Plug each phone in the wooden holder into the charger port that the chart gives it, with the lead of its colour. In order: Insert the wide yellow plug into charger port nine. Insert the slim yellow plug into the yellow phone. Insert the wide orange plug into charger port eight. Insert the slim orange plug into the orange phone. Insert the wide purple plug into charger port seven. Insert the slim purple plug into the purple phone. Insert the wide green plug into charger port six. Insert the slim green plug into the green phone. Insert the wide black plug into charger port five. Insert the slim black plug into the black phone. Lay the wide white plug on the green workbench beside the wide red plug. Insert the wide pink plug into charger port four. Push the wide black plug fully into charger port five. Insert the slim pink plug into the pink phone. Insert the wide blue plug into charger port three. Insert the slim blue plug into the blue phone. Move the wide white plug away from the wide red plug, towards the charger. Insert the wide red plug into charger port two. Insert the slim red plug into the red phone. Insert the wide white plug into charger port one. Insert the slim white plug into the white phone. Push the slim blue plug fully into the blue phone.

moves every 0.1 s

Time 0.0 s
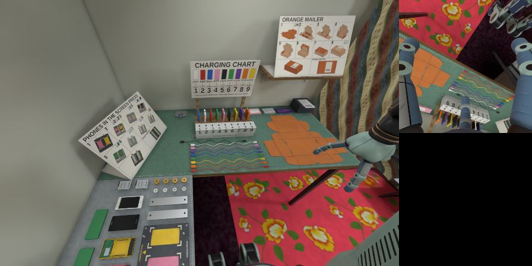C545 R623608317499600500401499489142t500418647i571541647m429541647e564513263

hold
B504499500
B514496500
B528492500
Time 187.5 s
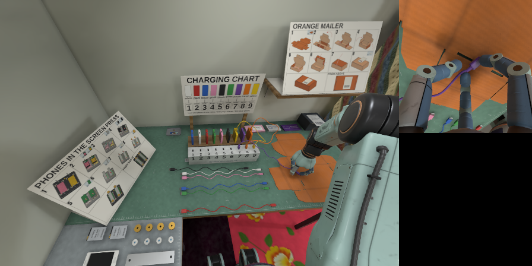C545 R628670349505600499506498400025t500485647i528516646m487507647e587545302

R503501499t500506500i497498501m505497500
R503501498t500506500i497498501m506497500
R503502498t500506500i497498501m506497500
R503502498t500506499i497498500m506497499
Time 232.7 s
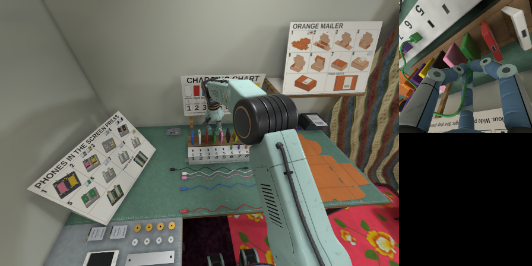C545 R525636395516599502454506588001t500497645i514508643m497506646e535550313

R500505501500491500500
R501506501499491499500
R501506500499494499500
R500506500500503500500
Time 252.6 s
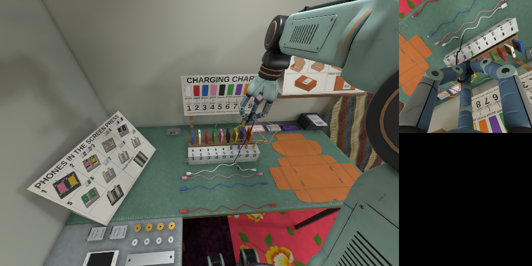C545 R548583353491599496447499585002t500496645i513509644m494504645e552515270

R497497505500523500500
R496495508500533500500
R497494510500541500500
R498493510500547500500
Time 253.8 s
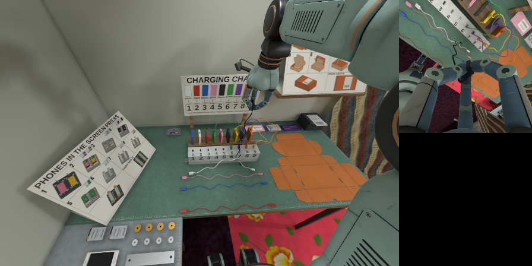C545 R549575361499599511596498528002t500496645i513509644m494504645e551514267

R500499499
hold
hold
hold
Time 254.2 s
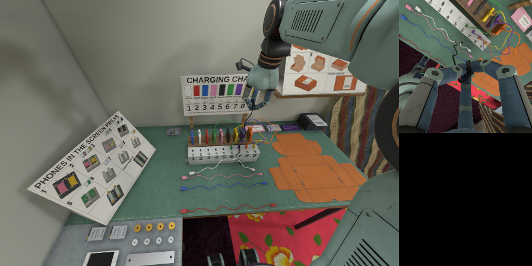C545 R549575360499599510597498522002t500496645i513509644m494504645e551514267

hold
R501495499500505500500
R502489499500511500500
R503484499500515500500
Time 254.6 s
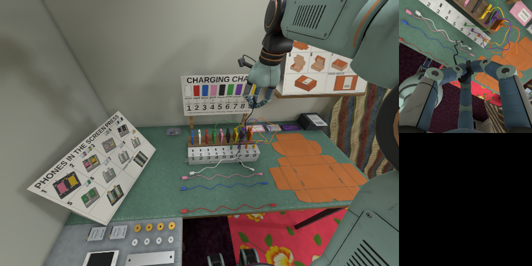C545 R550571360500599510599498512002t500496645i513509644m494504645e551514267

R504482498500518500500
R504482497500518500500
R504482497500517500500
R503485498500514500500
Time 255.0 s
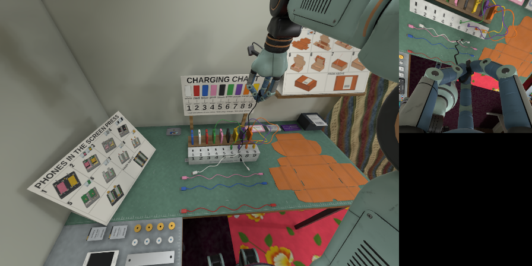C545 R551563359503599510599499486002t500496645i513509644m494504645e551514267

R502490499500510500500
R501495500500505500500
hold
R500500500
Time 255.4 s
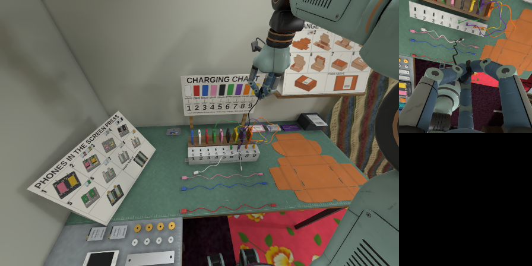C545 R552562359504599510598499479002t500496645i513509644m494504645e551514267

hold
hold
hold
hold
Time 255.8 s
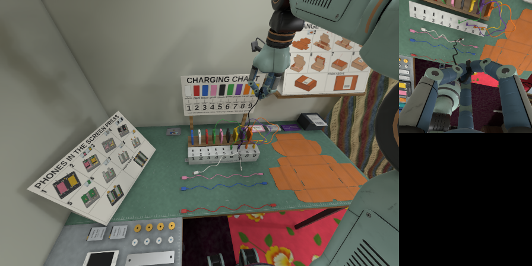C545 R552562359504599510598499479002t500496645i513509644m494504645e551514267

hold
hold
hold
hold
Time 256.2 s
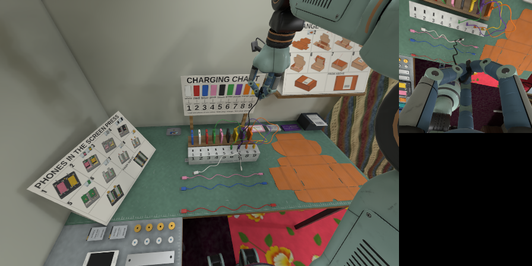C545 R552562359504599510598499479002t500496645i513509644m494504645e551514267

hold
R504503500
R508506500
R513509501
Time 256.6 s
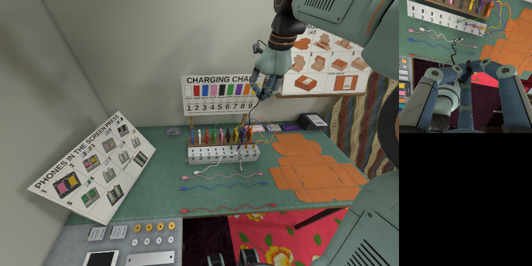C545 R554563359503599510598499479002t500496645i513509644m494504645e551514267

R517511501
R521512501
R524511501
R526509501
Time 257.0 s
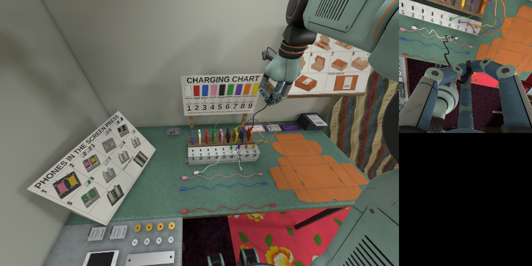C545 R564568359503599510598499479002t500496645i513509644m494504645e553514267

R527508502
R527506502
R525504501
R520501501
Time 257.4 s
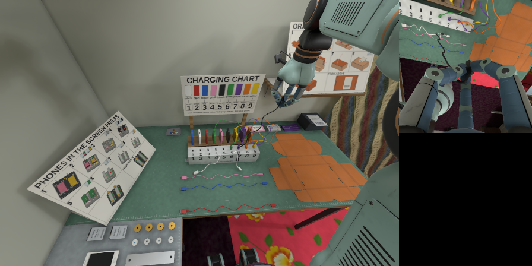C545 R574571360503599510598499479002t500496645i513509644m494504645e555514269

R515500501
R507500500
R502500500500500499500
hold
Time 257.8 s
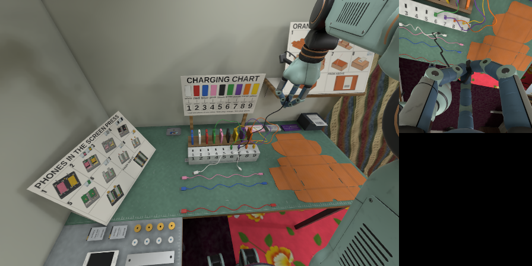C545 R578571360504599510598498479002t500496645i513509644m494504645e556515270

hold
hold
hold
hold
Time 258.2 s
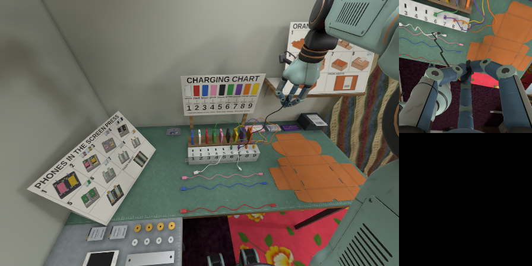C545 R578571360504599510598498479002t500496645i513509644m494504645e556515270

R507502500
R514504501
R521506501
R526507501
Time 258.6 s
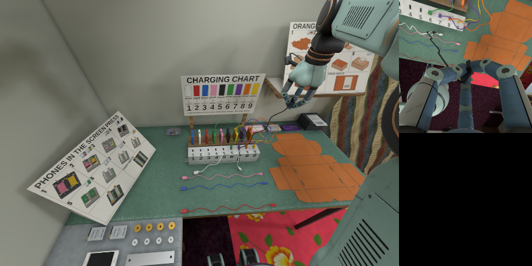C545 R585573360504599510598498479002t500496645i513509644m494504645e557515271

R529508502
R529508502
R528508501
R527507501
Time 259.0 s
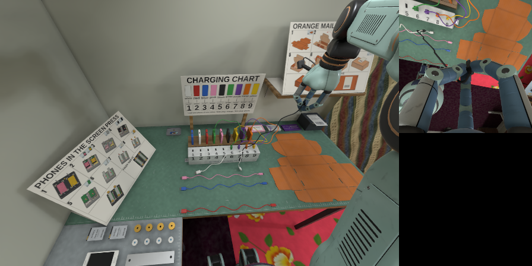C545 R597576361503599510598499479002t500496645i513509644m494504645e561517274

R523505501
R517503501
R509502501
R503501500
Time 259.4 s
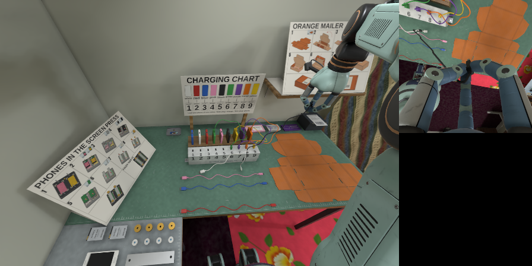C545 R603577361504599510598499479002t500496645i513509644m494504645e564518277

hold
hold
hold
hold
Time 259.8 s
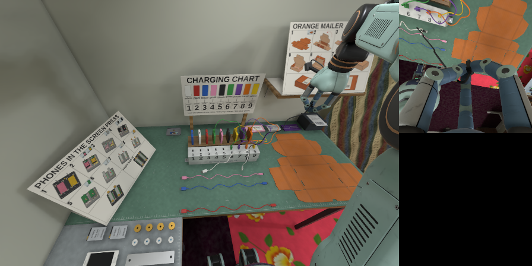C545 R603577361504599510598498479002t500496645i513509644m494504645e564518277

hold
hold
hold
hold
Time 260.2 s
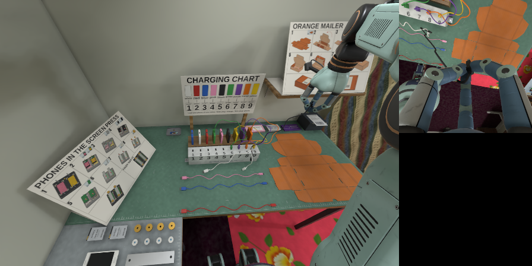C545 R603577361504599510598498479002t500496645i513509644m494504645e564518277

hold
hold
hold
hold
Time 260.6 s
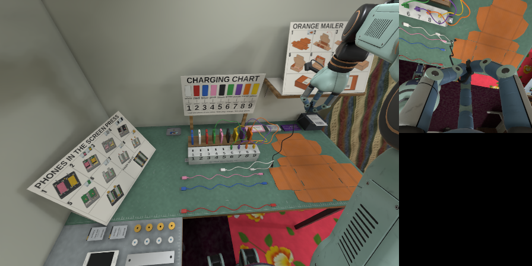C545 R603577361504599510598498479002t500496645i513509644m494504645e564518277

hold
hold
hold
hold
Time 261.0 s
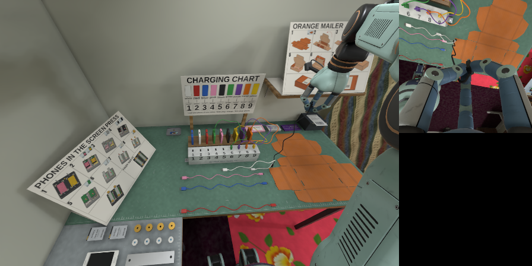C545 R603577361504599510598498479002t500496645i513509644m494504645e564518277

hold
hold
R496504501
R491508503
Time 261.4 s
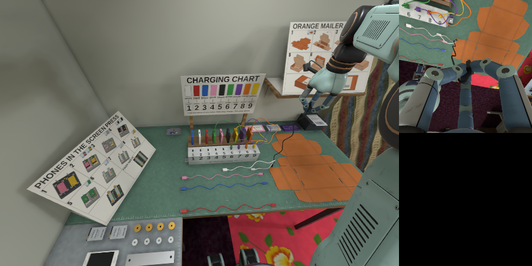C545 R603578362504599510598498479002t500496645i513509644m494504645e564518277

R485512503
R481515503
R478516503
R476515504
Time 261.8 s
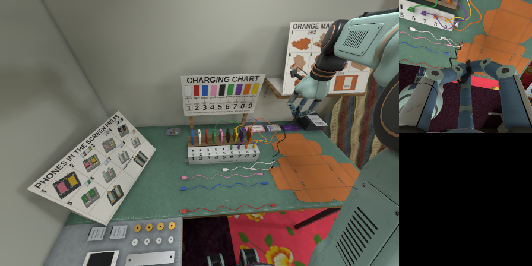C545 R594585363504599510598498479002t500496645i513509644m494504645e561518276

R478512503
R483509502
R491505500
R497502500
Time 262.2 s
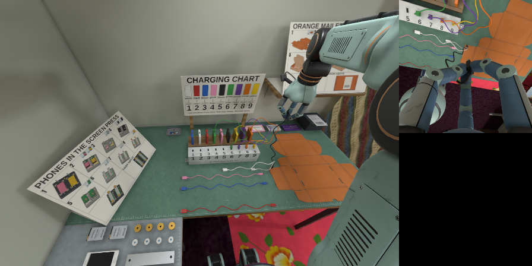C545 R588588364504599510598498479002t500496645i513509644m494504645e559517275

hold
R500500500
hold
hold
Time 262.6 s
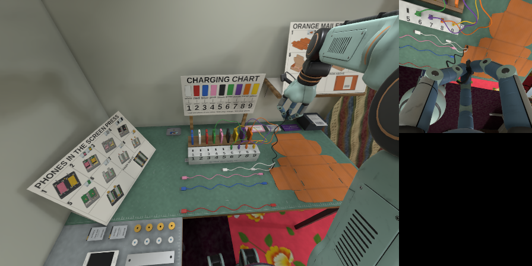C545 R588588364504599510598498479002t500496645i513509644m494504645e559517275

hold
R500500499
R500499494
R501497488
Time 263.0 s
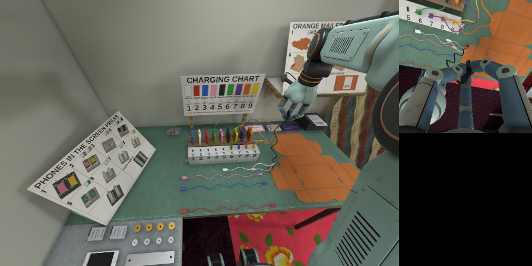C545 R588588362504599510598498479002t500496645i513509644m494504645e559517274

R500492483
R499488480
R499484480
R498480482
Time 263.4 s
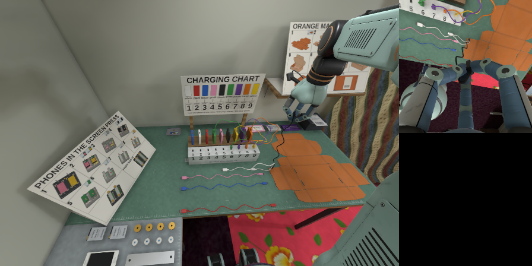C545 R587584355504599510598498479002t500496645i513509644m494504645e557514267

R497477487
R497476492i473484480
R498478496
R498479497
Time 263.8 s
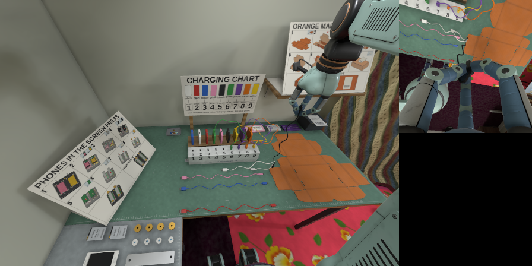C545 R586572351504599510598498479002t500496645i513509644m494504645e555512262

R499484498
R500490499
R500495501
hold
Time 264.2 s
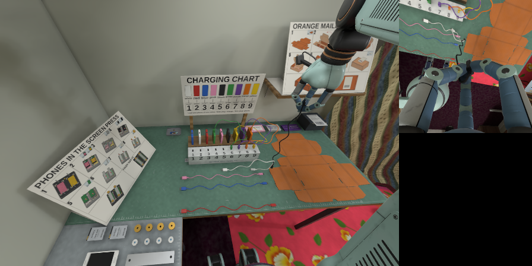C545 R586568350504599510598498479002t500496645i513509644m494504645e555512262

hold
hold
hold
R503501501499490499500
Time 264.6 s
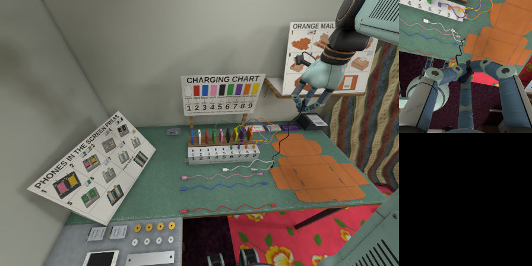C545 R586568350504599510598498481002t500496645i513509644m494504645e555512262

R507502502498477498500
R512503504497466497500
R514504505496459496500
R515505505495455496500
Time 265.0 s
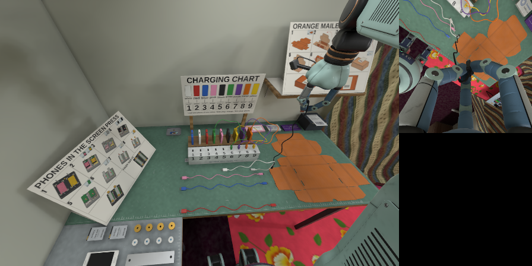C545 R591570352504600507594494534002t500496645i513509644m494504645e557513266

R515505505495453497500
R515504505496453497500
R515504505496454498500
R515504505496454498500
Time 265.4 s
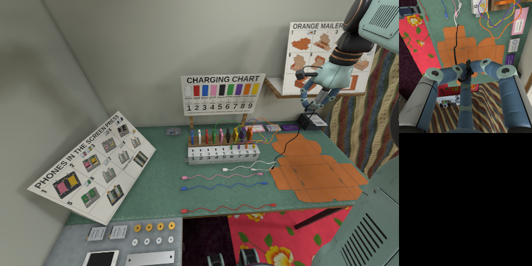C545 R598572354503600503548496587002t500496645i513509644m494504645e561516272

R515505505496455498500
R514505505495454498500
R514505505495455499500
R513504505496460500500
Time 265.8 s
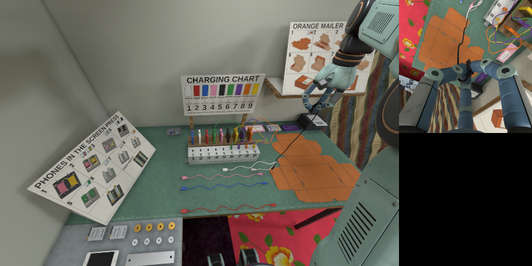C545 R604574356504600499483502599002t500496645i513509644m494504645e564519278

R512503503497465500500
R509503503498473500500
R506502502498480500500
R503501501499489500500
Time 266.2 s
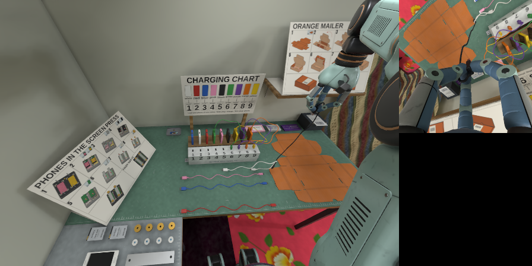C545 R608575357504600497448504585002t500496645i513509644m494504645e567521281

hold
hold
hold
hold
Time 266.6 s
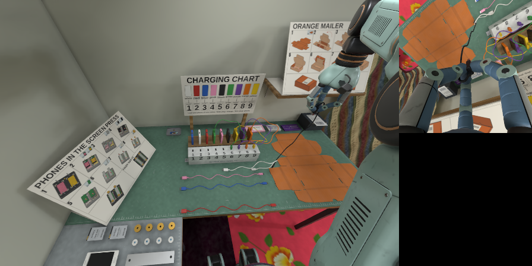C545 R608575357504600498447504585002t500496645i513509644m494504645e567521281

hold
hold
hold
hold
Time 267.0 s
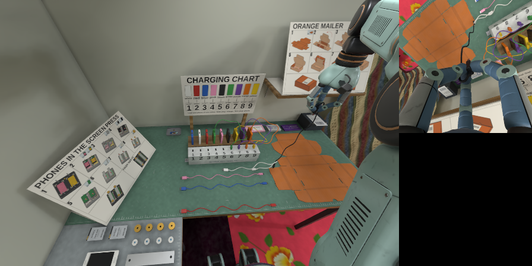C545 R608575357504600498447504585002t500496645i513509644m494504645e567521281

hold
R500500500500502500500
R499500500500511500500
R498500500500522500500
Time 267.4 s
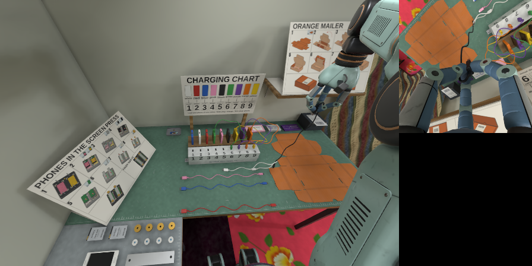C545 R607575357504600497458504591002t500496645i513509644m494504645e567521281

R497497499500531500500
R498493498500534500500
R499488497500530500500
R499484496500524500500
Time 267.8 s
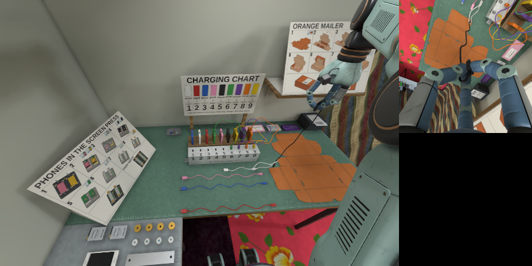C545 R607572356502600496498504600002t500496645i513509644m494504645e567521282

R498479497500516500500
R498477497500507500500
R499477498500503500500
R500480499
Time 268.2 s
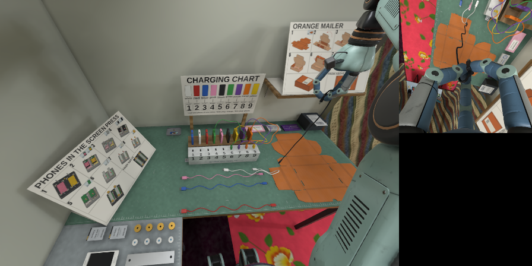C545 R606561355502600496514504599002t500496645i513509644m494504645e568522282

R500485499
R500490500
R499495500
hold
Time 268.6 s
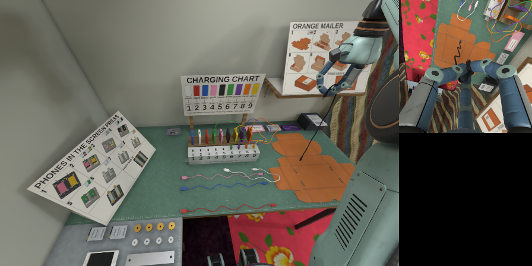C545 R606557355502600496514504599002t500496645i513509644m494504645e569523284

hold
hold
hold
hold
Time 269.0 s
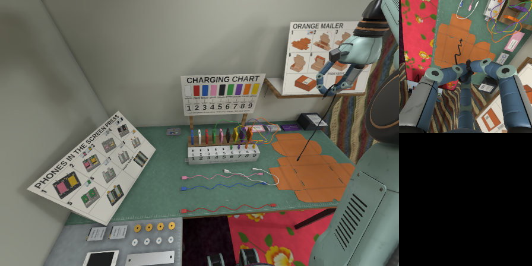C545 R606557355502600496514504599002t500496645i513509644m494504645e569523284

hold
hold
hold
hold
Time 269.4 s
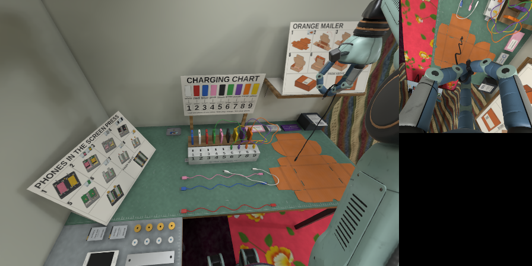C545 R606557355502600496514504599002t500496645i513509644m494504645e569523284

hold
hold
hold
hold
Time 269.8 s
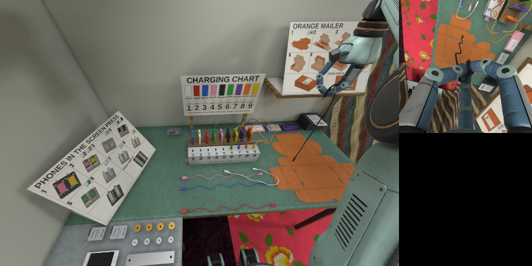C545 R606557355502600496514504599002t500496645i513509644m494504645e569523284

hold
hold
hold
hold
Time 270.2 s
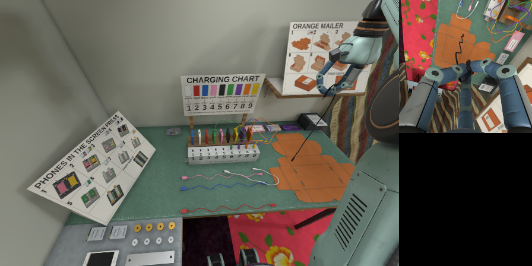C545 R606557355502600496514504599002t500496645i513509644m494504645e569523284

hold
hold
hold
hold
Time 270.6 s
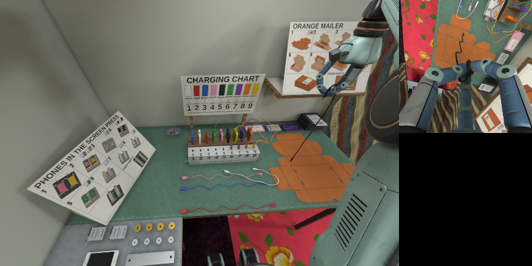C545 R606557355502600496514504599002t500496645i513509644m494504645e569523284

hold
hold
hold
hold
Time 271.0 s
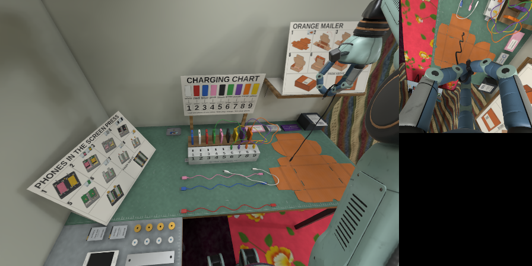C545 R606557355502600496514504599002t500496645i513509644m494504645e569523284

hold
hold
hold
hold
